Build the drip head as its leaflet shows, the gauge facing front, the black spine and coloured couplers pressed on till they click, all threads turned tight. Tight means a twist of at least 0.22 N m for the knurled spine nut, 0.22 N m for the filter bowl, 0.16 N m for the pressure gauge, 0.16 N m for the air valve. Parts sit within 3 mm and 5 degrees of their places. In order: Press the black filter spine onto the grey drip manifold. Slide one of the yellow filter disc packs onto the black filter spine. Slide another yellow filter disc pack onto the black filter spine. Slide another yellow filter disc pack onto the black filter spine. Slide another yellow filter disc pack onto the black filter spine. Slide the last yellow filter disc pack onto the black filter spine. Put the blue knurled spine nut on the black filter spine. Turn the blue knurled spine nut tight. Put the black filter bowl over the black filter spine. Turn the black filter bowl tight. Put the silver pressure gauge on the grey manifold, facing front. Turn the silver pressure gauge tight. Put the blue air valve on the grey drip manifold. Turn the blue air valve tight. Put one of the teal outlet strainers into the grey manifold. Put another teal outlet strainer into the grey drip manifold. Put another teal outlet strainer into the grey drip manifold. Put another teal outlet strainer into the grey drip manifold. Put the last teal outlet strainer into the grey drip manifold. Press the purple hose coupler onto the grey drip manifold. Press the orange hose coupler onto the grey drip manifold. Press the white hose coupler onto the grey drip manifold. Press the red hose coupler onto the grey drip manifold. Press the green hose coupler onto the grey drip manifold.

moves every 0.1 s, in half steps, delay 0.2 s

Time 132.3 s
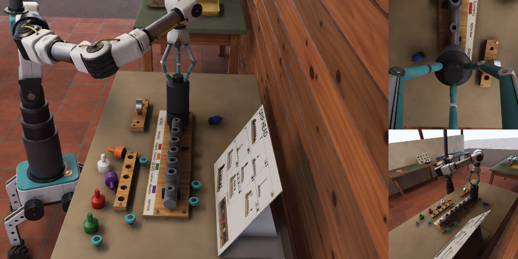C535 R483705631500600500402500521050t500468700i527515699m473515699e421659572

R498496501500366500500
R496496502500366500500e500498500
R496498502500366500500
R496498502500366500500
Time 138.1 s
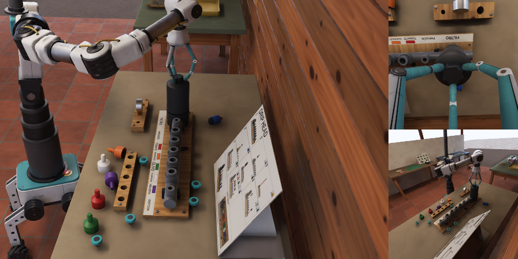C535 R483706631500600500542500591044t500472699i525514699m476514699e421659572

R498498501500380500500
R498498501500370500500i501500500m498501500
R496496502499368498500t500499500i501501500
R496496502499366498500
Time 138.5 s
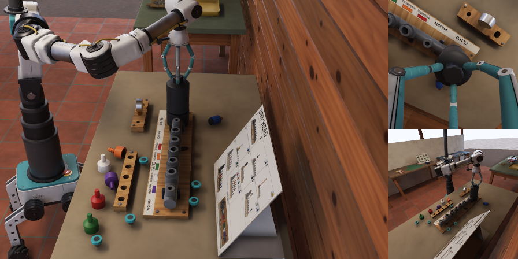C535 R483706631500600500470500595048t500470699i526515699m474516699e421659572

R496496502500366500500
R496496502500366500500t500499500
R496498502500366500500e499500498
R496498502500366500500
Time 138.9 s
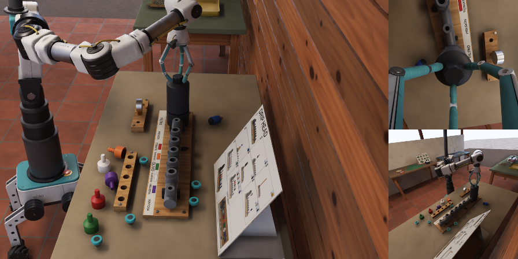C535 R483706631500600500414500551050t500469699i527516699m473516699e422660572

R498496501500366500500
R499496503500366500500
R496496502500366500500
R496496502502366499500e496500495
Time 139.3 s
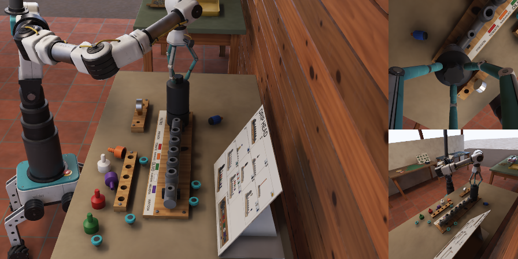C535 R483706631500600500405500470050t500469699i527516699m473516699e422660572

R496498502502366499500
R496498502500368500500
R496498502500366500500
R499496503500366500500
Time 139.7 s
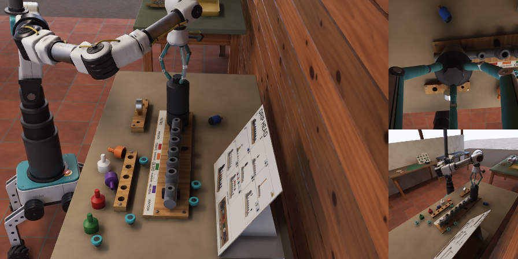C535 R483706631500600500467500405050t500469699i527516699m473516699e422660572

R498496501500366500500
R496498502500366500500
R496498502502370499500e496498495
R496496502502388499500
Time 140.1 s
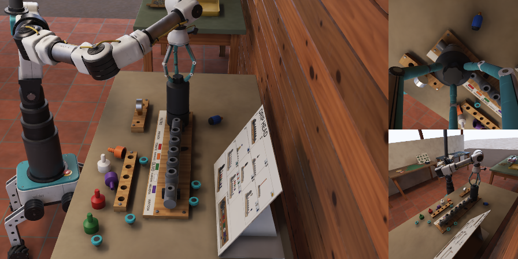C535 R483706631499600500549500413050t500469699i527516699m473516699e422661573

R498496501502410499500
R496498502500446500500
R499498503500474500500
hold
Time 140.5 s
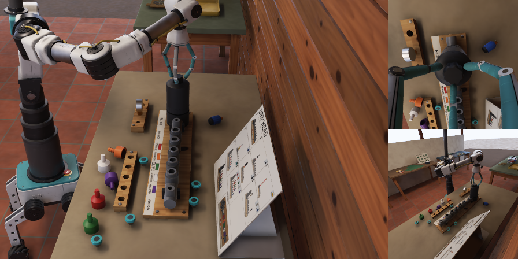C535 R483706631500600500585500447050t500469699i527516699m473516699e422660572

R496496502
hold
Rt500502500i499499500m502499500
R496498502499502498500t500504500i497498500m504498500
R496498502499504498500
R496498502500508500500t500504500i497498500m503498500
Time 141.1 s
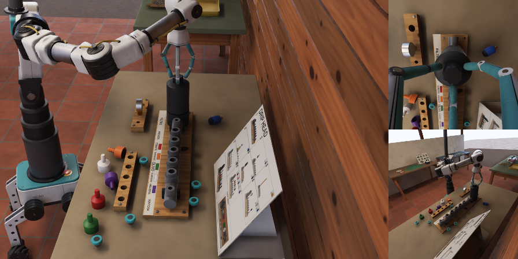C535 R483706631500600500585500448047t500470699i526515699m475515699e422660572

R498496501500514500500t500499500i501500500m500499500
R498498501500532500500t500508498i490494497m511493497
R496498502500554500500t500517495i478488493m522487492
R496498502500586500500t500524492i470483489m530482488
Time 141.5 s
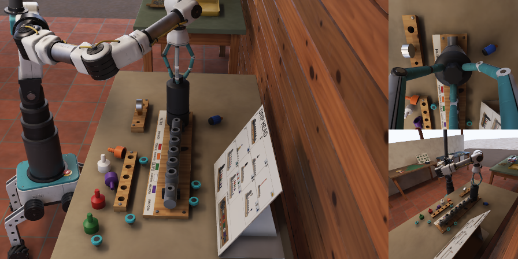C535 R483706631500600500582500443043t500472699i524514699m476514699e422661572

R497496503500614500500
R499496503500630500500t500522493i471484489
R499496503500638500500m527481489e500498500
R498496501500640500500
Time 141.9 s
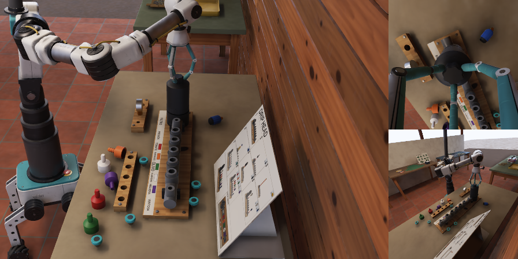C535 R483706631500600500539500408038t500475698i522512698m479514698e422661572

R498496501500640500500
R496496502500638500500
R496496502500638500500
R496496502500640500500e500496500
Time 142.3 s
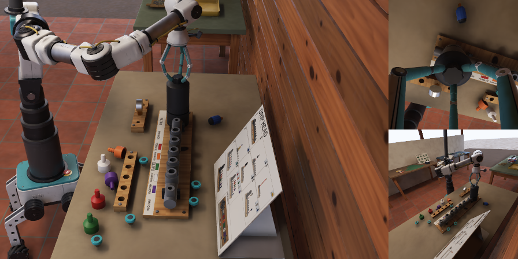C535 R483707631500600500446500416038t500475698i522513698m479513698e422661572

R498496501500640500500
R498496501500640500500
R496496502500640500500
R496496502500640500500
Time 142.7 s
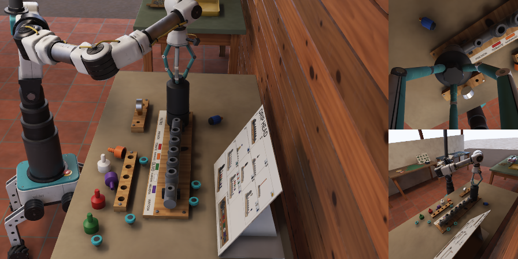C535 R483707631500600500401500487038t500475698i522513698m479513698e421660572

R496496502500638500500e500496500
R496496502500638500500
R496496502500640500500
R496496502500640500500
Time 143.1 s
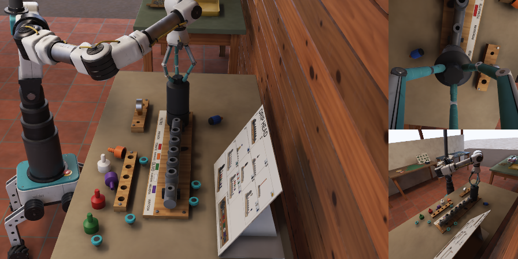C535 R483707631500600500426500567038t500475698i522513698m479513698e421660572

R498496501500640500500
R497496503500638500500e500496500
R496496502500636500500
R496496502500618500500
